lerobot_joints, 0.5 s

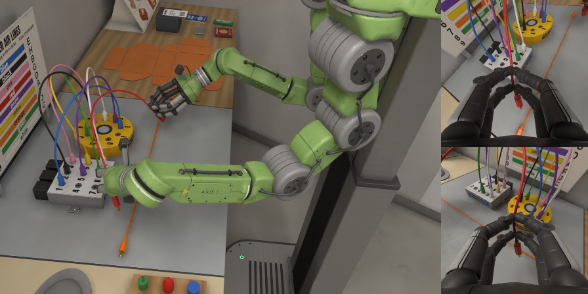R joints 3 -23 5 127 48 -67 65, 491 -113 140, 77 38 -51, 51 -84 15, 0, tips 19 -4 147, 18 6 148, -18 8 148, -18 -7 148. L joints 24 -18 50 75 83 -107 41, 546 198 143, 51 -60 -62, -84 -49 -21, 0, tips 18 2 147, 18 -7 148, -18 -8 148, -18 6 148. Torso joints 792. Base. Camera 306 867 839, -2 -76 -64, -99 -5 9
{"right_j1.pos": 2.8, "right_j2.pos": -23.2, "right_j3.pos": 5.1, "right_j4.pos": 127.3, "right_j5.pos": 48.1, "right_j6.pos": -66.9, "right_j7.pos": 65.0, "right_grip.pos": 0, "right_thumb_x.pos": 18.7, "right_thumb_y.pos": -3.8, "right_thumb_z.pos": 147.1, "right_index_x.pos": 18.4, "right_index_y.pos": 6.3, "right_index_z.pos": 148.1, "right_middle_x.pos": -18.4, "right_middle_y.pos": 8.2, "right_middle_z.pos": 148.1, "right_ring_x.pos": -18.4, "right_ring_y.pos": -6.9, "right_ring_z.pos": 148.0, "left_j1.pos": 24.1, "left_j2.pos": -17.9, "left_j3.pos": 49.7, "left_j4.pos": 75.2, "left_j5.pos": 83.2, "left_j6.pos": -107.2, "left_j7.pos": 41.5, "left_grip.pos": 0, "left_thumb_x.pos": 17.8, "left_thumb_y.pos": 2.2, "left_thumb_z.pos": 146.8, "left_index_x.pos": 18.4, "left_index_y.pos": -7.3, "left_index_z.pos": 148.0, "left_middle_x.pos": -18.4, "left_middle_y.pos": -7.8, "left_middle_z.pos": 148.0, "left_ring_x.pos": -18.4, "left_ring_y.pos": 6.4, "left_ring_z.pos": 147.7, "t1.pos": 791.9, "forward.pos": 0.0, "left.pos": 0.0, "turn_left.pos": 0.0}

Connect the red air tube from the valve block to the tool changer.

{"right_j1.pos": -13.0, "right_j2.pos": -17.3, "right_j3.pos": 2.2, "right_j4.pos": 116.7, "right_j5.pos": 15.2, "right_j6.pos": -33.1, "right_j7.pos": 90.6, "right_grip.pos": 0, "right_thumb_x.pos": 18.7, "right_thumb_y.pos": 17.7, "right_thumb_z.pos": 134.3, "right_index_x.pos": 18.4, "right_index_y.pos": -25.5, "right_index_z.pos": 128.4, "right_middle_x.pos": -18.4, "right_middle_y.pos": -23.9, "right_middle_z.pos": 128.4, "right_ring_x.pos": -18.4, "right_ring_y.pos": 24.8, "right_ring_z.pos": 128.4, "left_j1.pos": 23.9, "left_j2.pos": -12.6, "left_j3.pos": 40.3, "left_j4.pos": 69.8, "left_j5.pos": 91.4, "left_j6.pos": -85.3, "left_j7.pos": 29.0, "left_grip.pos": 0, "left_thumb_x.pos": 18.1, "left_thumb_y.pos": -18.8, "left_thumb_z.pos": 134.5, "left_index_x.pos": 18.4, "left_index_y.pos": 24.2, "left_index_z.pos": 129.2, "left_middle_x.pos": -18.4, "left_middle_y.pos": 23.4, "left_middle_z.pos": 128.5, "left_ring_x.pos": -18.4, "left_ring_y.pos": -24.3, "left_ring_z.pos": 128.6, "t1.pos": 791.9, "forward.pos": 0.0, "left.pos": 0.0, "turn_left.pos": 0.0}
